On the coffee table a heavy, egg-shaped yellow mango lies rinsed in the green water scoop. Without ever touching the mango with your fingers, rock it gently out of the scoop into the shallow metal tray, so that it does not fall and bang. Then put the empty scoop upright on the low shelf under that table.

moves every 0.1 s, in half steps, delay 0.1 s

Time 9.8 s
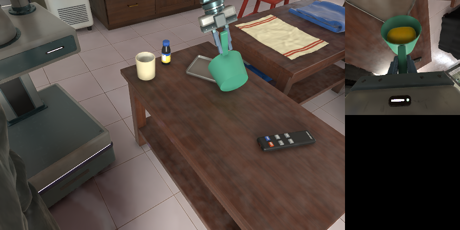C546 R549606430538586465592467519022e447517458

R486502536474500490500
R486502536474500492500
R488502533474500492500
R491502530476500491500
R490502528479498492500
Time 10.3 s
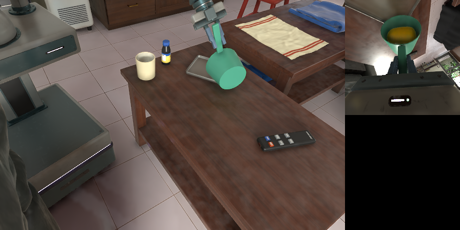C546 R546607439544571446590466527022e439529477

R491502524481500494500
R491502524483500493500
R492502521486500494500
R495500516488500495500
R497498511492500496500
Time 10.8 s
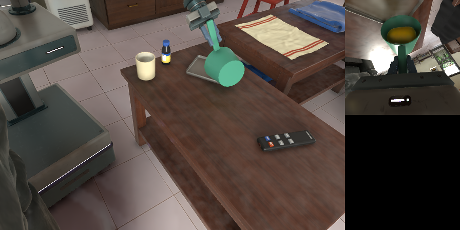C546 R545607445547561436588466533022e435539485

R496500506495500497500
hold
R500498500497500499500
R500498500
hold
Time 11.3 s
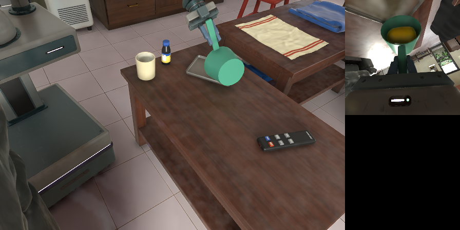C546 R544608446547559434588467533022e434540486

R500498500
R508500504495500504500
R514502510492502509500
R524504515488504516500
R531506519487504519500
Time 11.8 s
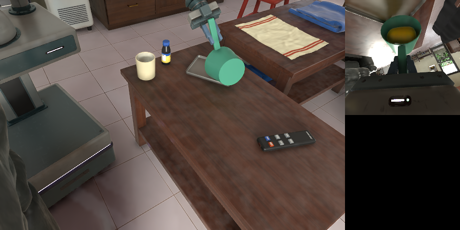C546 R547608448541558430591476533022e440545481

R533506519489504518500
R523508513492502515500
R510510505499500509500
hold
hold
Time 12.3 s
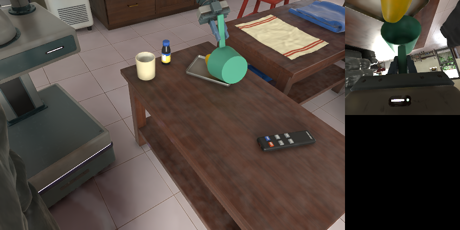C546 R552607451533557425594487532022e451559465

hold
R501508496503500501500
R500506494502500499500
R501498489503498495500
R499490484504498492500
R497478478506498492500
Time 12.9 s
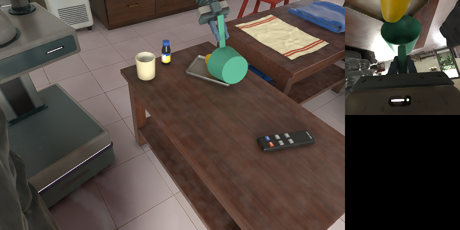C546 R552607449535557426593485533022e447552471

R498470473508498491500
R500464466511498490500
R500462460515498489500
R495462458520500489500e482430508
R490466457522504489500e480436504
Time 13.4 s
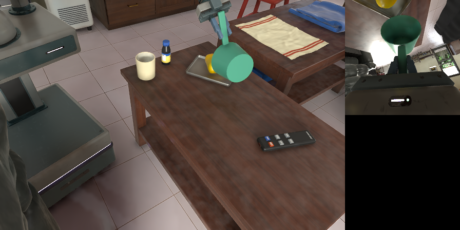C546 R551598440542561433591473532022e441535477

R480474458520508485500
R470486459520514483500
R461498464522518482500
R457504465522522482500
R455504466522524482500
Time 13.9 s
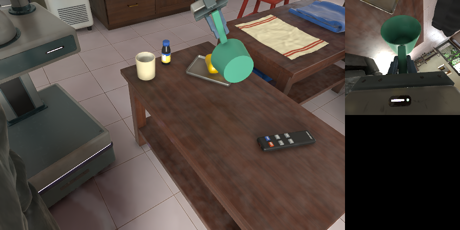C546 R543594430545567441587454515022e435522479

R456504468521524481500
R456504468521522481500
R456506468519522481500
R457506465521524481500
R458506467522524482500
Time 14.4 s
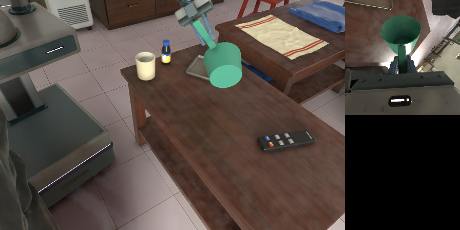C546 R531596421546570445577438486022e429515481

R455506466522522482500
R455506466521522481500
R455506466521524481500
R456506468521524481500
R453508467521522481500
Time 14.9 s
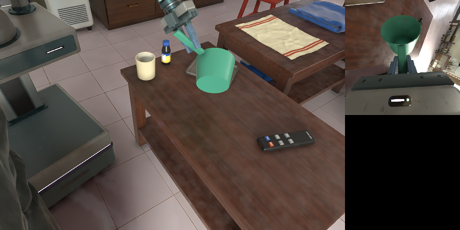C546 R519598413548572449559431457022e426506478

R453508465521522481500
R450512464522522482500
R450516464522522482500
R448520464521524481500
R448522464521524481500
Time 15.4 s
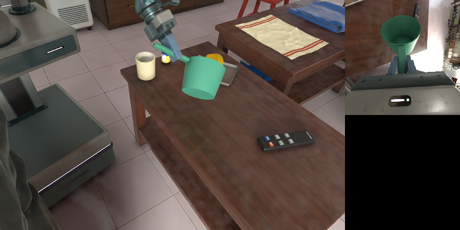C546 R504602403551572453531434432022e427495467

R448522464522522482500
R448522462522522482500e519466422
R448522464521522481500e518476427
R449520466521522481500e520482426
R449520466521522481500e521486422
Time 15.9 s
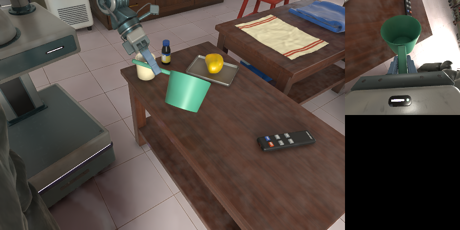C546 R491608394555571456506444417022e431486446

R449522466521522481500e524490410
R448522464522524482500e524496400
R448522464522524482500e523502396
R449524466521522481500e524512393
R452528467521522481500e526524393
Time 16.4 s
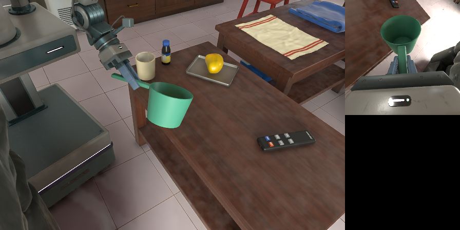C546 R477613386558569458478463410022e437486420

R457536470521522481500e528540392
R462546474521522481500e532558391
R469556481521522481500e536576392
R476566485522520482500e530594385
R482576489518518484500e526610384
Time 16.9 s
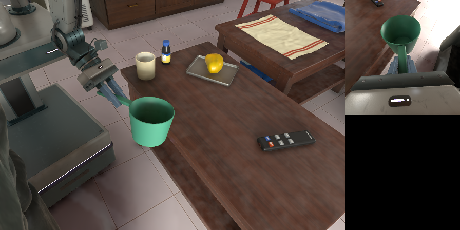C546 R466626379562566458454488412022e445504390

R487582492513514487500e516622394
R491592497508508493500e506630401
R493600498505504496500e493636406
R496604499e478642413
R498606501e463642419
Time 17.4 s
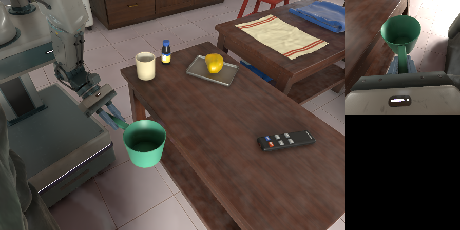C546 R464650378564565458445500416022e445540363

R500606500
R500606500e443632441
R499606503e423636437
R497602499
R501592502
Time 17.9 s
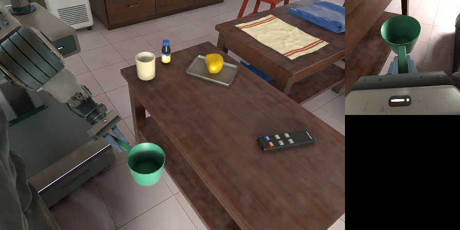C546 R464682378564564458445500416022e431575350

R500580500
R498556501
R498534501
R498516501
hold
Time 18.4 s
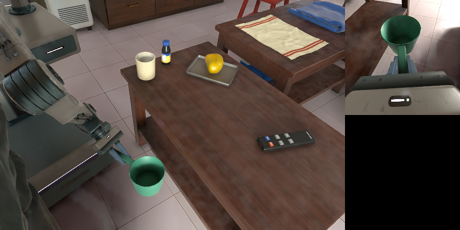C546 R464696378564564458445500416022e429586353

hold
hold
R511500503500496500500
R523504505499490498500
R537508511499484498500e520492517
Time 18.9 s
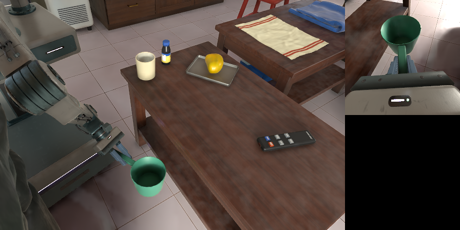C546 R466697378566564460448500414022e430586354

R549510516500478500500
R559512521500472500500
R563512520500470500500
R564512521500470500500
R564512521500470500500e522492522
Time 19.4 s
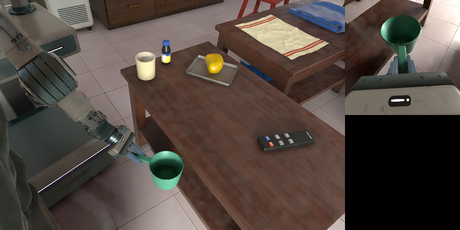C546 R482700383573564478471500404022e436583359

R561514520500468500500e520494523
R561514520502468499500e518498522
R561514520502470499500
R559514521500472500500
R550516518499476498500
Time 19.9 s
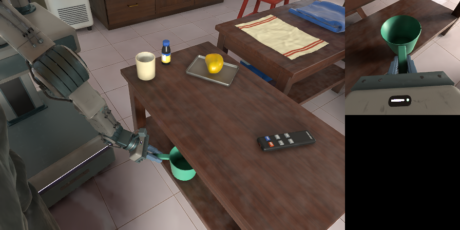C546 R499704388576565500500500400022e441583365

R538518515499482498500
R523520507500488500500
R509520503
R503520501
R500516500
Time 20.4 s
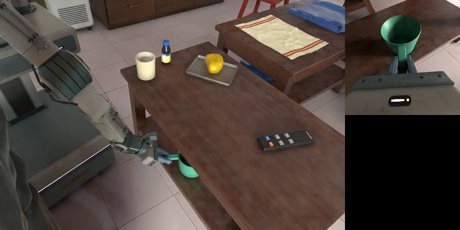C546 R505710390576564508510500401022e440589368

R497512499
R497512499
hold
hold
R500512500499500504538
hold
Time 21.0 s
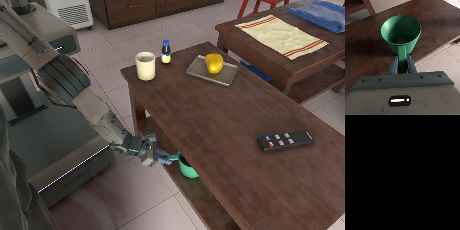C546 R505710390578562508510500401022e439591367

hold
hold
R497496499
R497492499
R493488498e508484499
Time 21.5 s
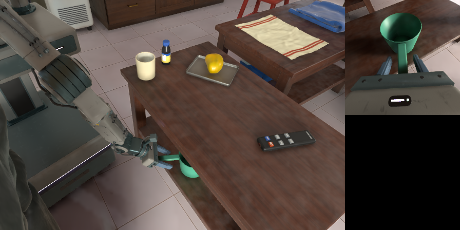C546 R505711390576564508510500401060e439590368

R484486497
R470478499
R452468501500502500500
R439458505500504500500
R428450517500508500500e501456479
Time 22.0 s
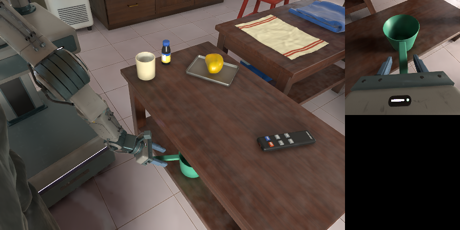C546 R494704391576564507509500400060e439582363

R426444530500512500500
R428444544500514500500
R434448549500514500540e506482498
R443454546500514500540e508488504
R457464535500512500540
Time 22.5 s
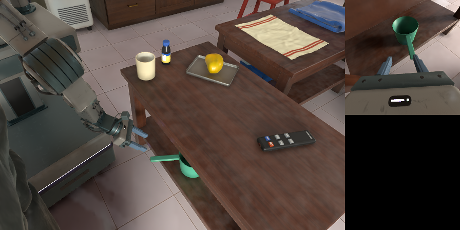C546 R477690401576564498498500400085e441575361

R470474524500508500511
R483486514
hold
R499500503
hold
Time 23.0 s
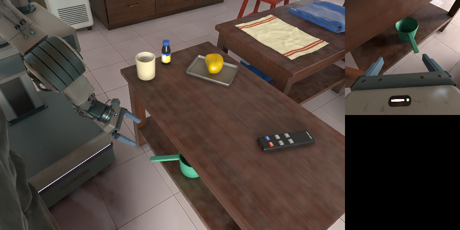C546 R472685405576565494493500400110e441575361

R500500500
hold
hold
hold
hold
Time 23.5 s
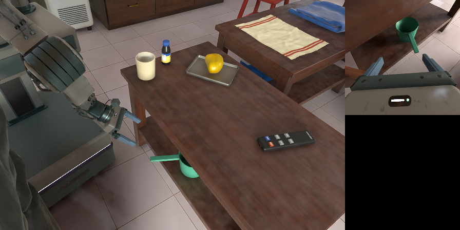C546 R472685405576564495493500400110e440575361

hold
hold
hold
hold
hold
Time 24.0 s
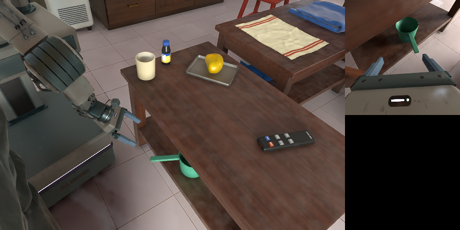C546 R472685405576564495493500400110e440575361

done
